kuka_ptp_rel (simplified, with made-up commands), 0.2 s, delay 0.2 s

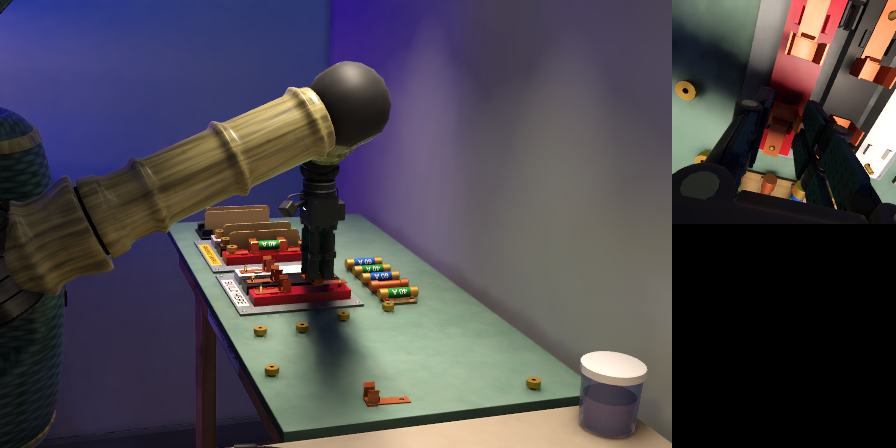R joints 114 7 65 91 -65 -71 -99, 709 172 70, 0 -1 -100, 12 99 -1, 30. Torso joints 562. Base. Camera -19 -1398 621, 42 87 -26, 90 -43 3

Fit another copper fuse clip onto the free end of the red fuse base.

PTP_REL {A1 -0.18, A2 -0.02, A3 -0.23, A4 0.00, A5 -0.14, A6 0.27, A7 -0.02}
GRIP(26.3)
